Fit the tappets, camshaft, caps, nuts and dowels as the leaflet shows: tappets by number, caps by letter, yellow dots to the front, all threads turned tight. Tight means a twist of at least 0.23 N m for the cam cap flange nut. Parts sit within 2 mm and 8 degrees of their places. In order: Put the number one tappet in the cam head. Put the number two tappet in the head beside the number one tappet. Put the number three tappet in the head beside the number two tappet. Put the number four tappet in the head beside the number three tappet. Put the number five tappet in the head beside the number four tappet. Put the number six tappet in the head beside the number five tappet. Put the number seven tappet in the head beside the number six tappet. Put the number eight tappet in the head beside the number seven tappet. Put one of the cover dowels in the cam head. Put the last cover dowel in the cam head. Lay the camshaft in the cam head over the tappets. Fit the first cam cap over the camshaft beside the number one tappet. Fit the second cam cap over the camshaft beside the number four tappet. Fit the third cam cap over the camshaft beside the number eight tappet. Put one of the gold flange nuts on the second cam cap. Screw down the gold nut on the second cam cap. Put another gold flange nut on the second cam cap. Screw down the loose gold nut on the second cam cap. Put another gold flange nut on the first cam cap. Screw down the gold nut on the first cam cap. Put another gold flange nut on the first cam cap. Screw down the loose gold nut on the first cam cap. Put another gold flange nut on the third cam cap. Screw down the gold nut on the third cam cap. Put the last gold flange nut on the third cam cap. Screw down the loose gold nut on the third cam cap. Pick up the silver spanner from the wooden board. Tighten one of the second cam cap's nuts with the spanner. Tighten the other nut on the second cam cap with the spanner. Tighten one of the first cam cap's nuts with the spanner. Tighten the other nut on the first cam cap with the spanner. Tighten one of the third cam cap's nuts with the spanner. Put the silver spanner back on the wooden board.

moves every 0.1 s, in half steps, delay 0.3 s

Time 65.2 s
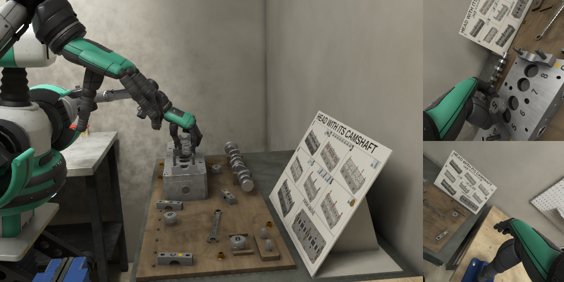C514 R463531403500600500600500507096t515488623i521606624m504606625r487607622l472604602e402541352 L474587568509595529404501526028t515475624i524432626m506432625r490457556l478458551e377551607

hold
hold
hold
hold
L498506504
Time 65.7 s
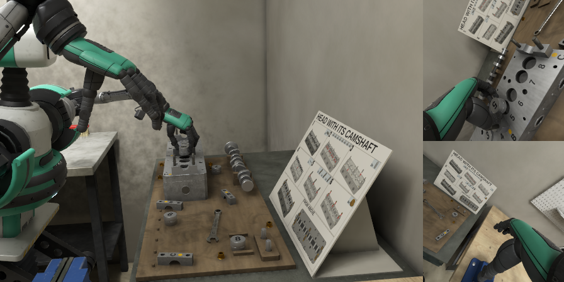C514 R463531403500600500600500507096t515488623i521606624m504606625r487607622l472604602e402540352 L473588569508595529403500526028t515475624i524432626m506432625r490457556l478458551e375552607

L496514505502500499500
L496516505
L498510501
L500506500500488500500
L502504499500476500500
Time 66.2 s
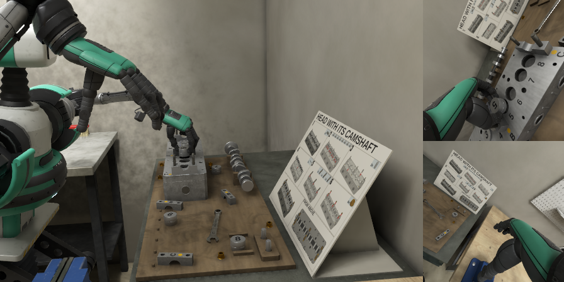C514 R463531403500600500600500507096t515488623i521606624m504606625r487607622l472604602e402540352 L473590570509595530403500526028t515475624i525432626m506432625r490457556l478458551e374552607

L503504500500466500500
L503504500500466500500
L500506500
L499506498500498500500
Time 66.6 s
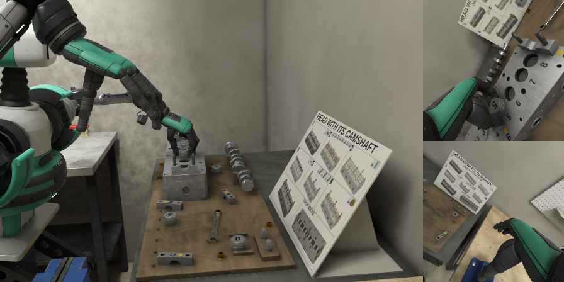C514 R463531403500600500600500507096t515488623i521606624m504606625r487607622l472604602e402540352 L473591570504595531401500512028t515475624i525432626m506432625r490457556l478458551e377552607

L497506500500510500500t503485496i498510497
L498504501500514500500
L498502501500510500500
hold
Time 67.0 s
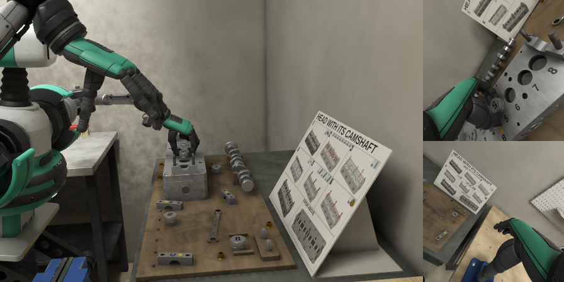C514 R463531403500600500600500507096t515488623i521606624m504606625r487607622l472604602e402540352 L473593570503595531400500508028t515475624i524432626m506432625r490457556l478458551e378551607

hold
Lt501489498i499507499m500505499
L500496500t500496500i500503500m500502500
Lt500501500i500499500m500499500
L499494498t500501500
L499486496500502500500t500501499i500498499m500498499
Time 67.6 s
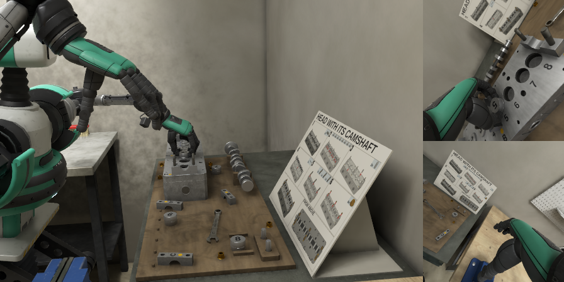C514 R463531403500600500600500507096t515488623i521606624m504606625r487607622l472604602e402541352 L473593570504595531401500511029t516476624i524431626m507432625r490457556l478458551e377552607

L499474488500504500500t500502500i500498500m500497500
L498466471497510500500t500505500i500494500m500494500r500502502l500501502
L496460450493516501500t500507500i500493500m500493500r500503504l501502503
L495460425491524502500r500502507l501502505
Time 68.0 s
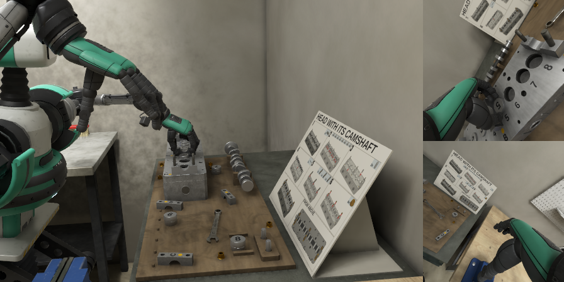C514 R463531403500600500600500507096t515488623i521606624m504606625r487607622l472604602e402540352 L473591570504595531401500512032t516477624i524430625m507430625r490457556l478458551e378551607

L493462407490530503500t499503500m500497500l500501503
L492464395488534504500r500501503
L493464389488536504500i499500500r500500502l500500502
Re498500501 L494470388486536505500r500500502e562470492
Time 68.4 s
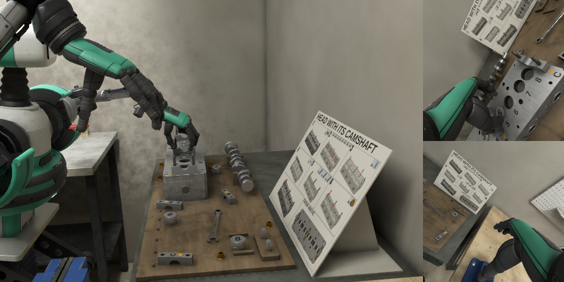C514 R463531403500600500600500507096t515488623i521606624m504606625r487607622l472604602e402540352 L472583555507597525404501527047t516484624i524422625m507423625r490459562l479461556e383549607

L494480391488536507500r500500502
L495498395488534507500r500500502l500500502
L493520397489532506500
L497544401489532506500
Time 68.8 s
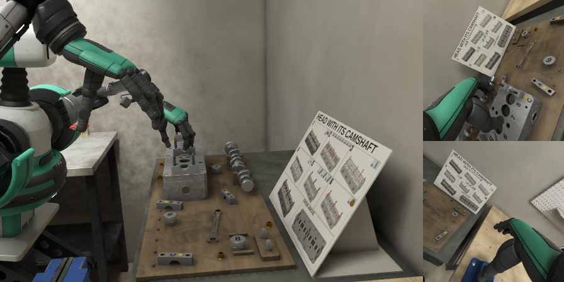C514 R463531403500600500600500507096t515488623i521606624m504606625r487607622l472604602e402540352 L470577535509598516412500547047t515485624i523422625m507423625r490460565l478461558e395544605

L498562406491530507500l501500501e566498477
L497574408491530507500e566506474
L495576412491528507500e567510468
L496572420492526506500
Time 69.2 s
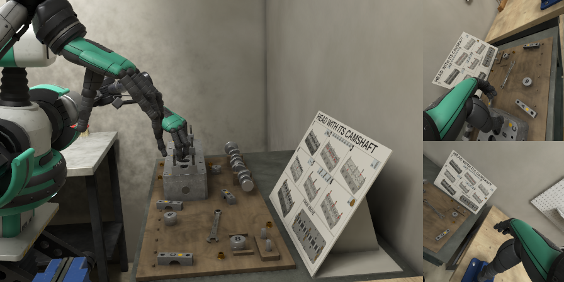C514 R463531403500600500600500507096t515488623i521606624m504606625r487607622l472604602e402540352 L469582514507599507425500567047t515485624i523422625m507423625r490460566l478461559e409542601

L497560431494522505500
L499544450495516504500
L499528470497510502500
L499514486
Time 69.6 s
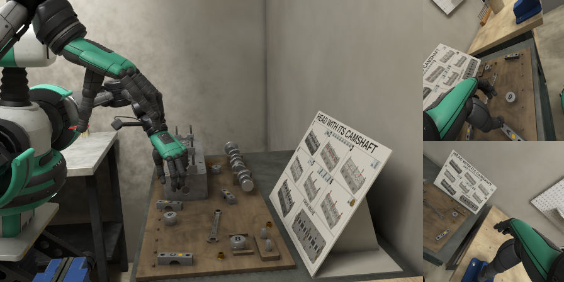C514 R463531403500600500600500507096t515488623i521606624m504606625r487607622l472604602e402540352 L468597497502600502439500580047t515485624i523422625m507423625r490460566l479461560e423545593

hold
L500500500
hold
hold
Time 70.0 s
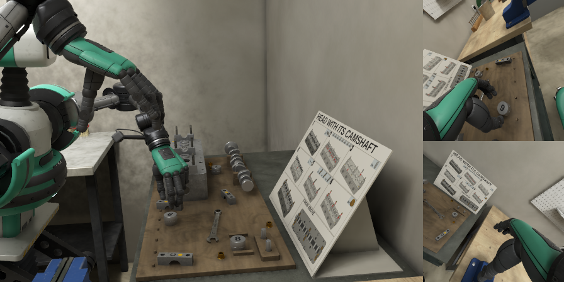C514 R463531403500600500600500507096t515488623i521606624m504606625r487607622l472604602e402540352 L467602491500600500445500583047t515485624i523422625m507423625r490460566l479461560e426546591

hold
L503514500
L503530500
L503544500
L503546500
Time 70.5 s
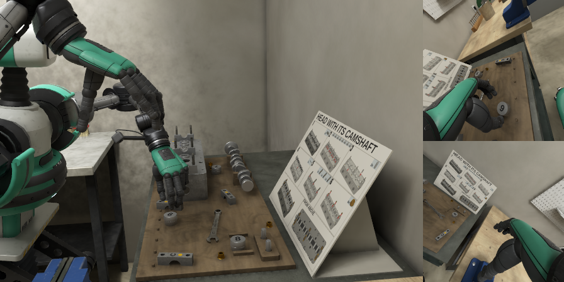C514 R463531403500600500600500507096t515488623i521606624m504606625r487607622l472604602e402540352 L468603491501600500444500583047t515485624i523422625m507423625r490460566l479461560e426547591

L502536499
L500522500
hold
hold
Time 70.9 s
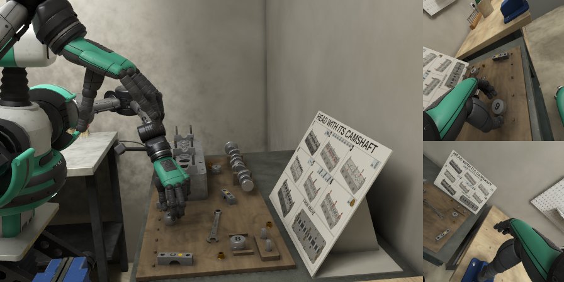C514 R463531403500600500600500507096t515488623i521606624m504606625r487607622l472604602e402540352 L468612491500600500444500583047t515485624i523422625m507423625r490460566l479461560e427550590

hold
Lt500495500i500505500m500505500
hold
Lt500495500i500505500m500505500
Lt500495500i500505500m500505500
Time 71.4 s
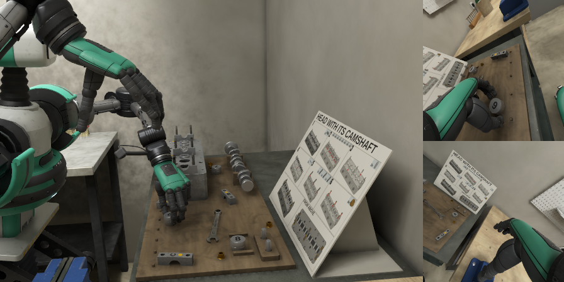C514 R463531403500600500600500507096t515488623i521606624m504606625r487607622l472604602e402540352 L468612491500600500444500583045t515484624i523423625m507424625r490460566l479461560e427551590

Lt500496500i500505500m500504500
Lt500496500i500505500m500505500
Lt500501500i500505500m500505500
Lt500499500i500501500m499500500
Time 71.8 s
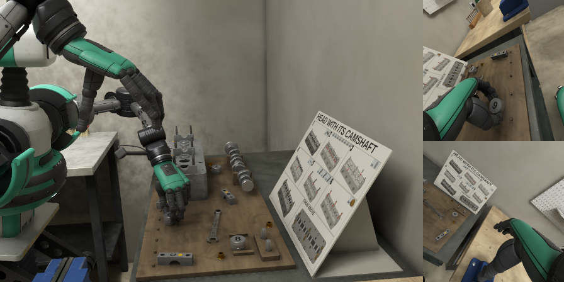C514 R463531403500600500600500507096t515488623i521606624m504606625r487607622l472604602e402540352 L468612491500600500444500583032t515478625i523431626m507431625r490460566l479461560e427551590

Lt501493498i500503499m500501499r500500499l500500499
Lt501486497i500504498m500503498r500500497l500500497
Lt501483496i499507498m500506498
Lt501486497r500500497l501500497
L500492500r500500497e500490500
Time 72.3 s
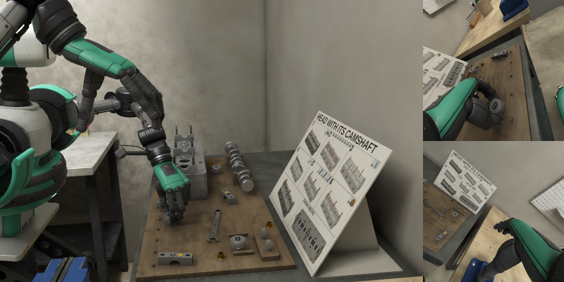C514 R463531403500600500600500507096t515488623i521606624m504606625r487607622l472604602e402540352 L468612491500600500444500583029t515476624i524432625m506432625r490460565l479461558e427551590

L500476500i499508498r500500497l501500498e496484505
L501456507m500506498r500500497l500500498e491478507
L500436520498498501500e478476514
L501424537498494501500r500499497l500500498e463474524
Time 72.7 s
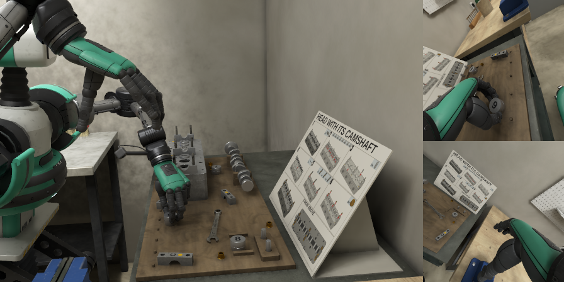C514 R463531403500600500600500507096t515488623i521606624m504606625r487607622l472604602e402540352 L468611491500600500444500583028t515476624i524432625m506433625r490460562l479461556e427549591

L503414556500490500500e447476533
L504412573500488500500e436478535
L505412585501488502500t502486497r499499498l500499499
L507414591501488502500
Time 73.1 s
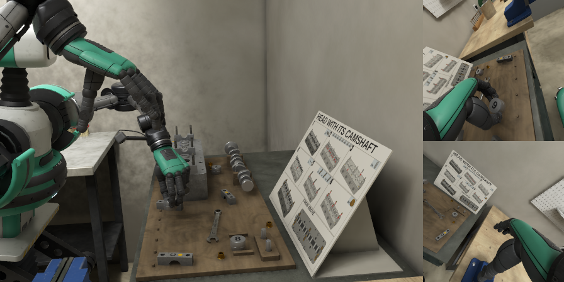C514 R463531403500600500600500507096t515488623i521606624m504606625r487607622l472604602e402540352 L469599496500600499442501581028t515476624i524432625m506433625r491460558l479460553e420545595

L507420593501486502500
L508434598500484500500r500498499l500499499
L508454605500484500500
L509482612501484502500
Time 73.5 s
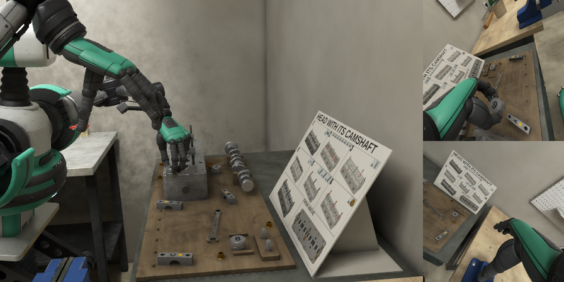C514 R463531403500600500600500507096t515488623i521606624m504606625r487607622l472604602e402540352 L470581513501600499435501576028t515476624i524432625m506433625r490459557l479459552e406543602

L507510613501484502500
L509534612501484502500
L508548608501484502500
L508552595501484502500
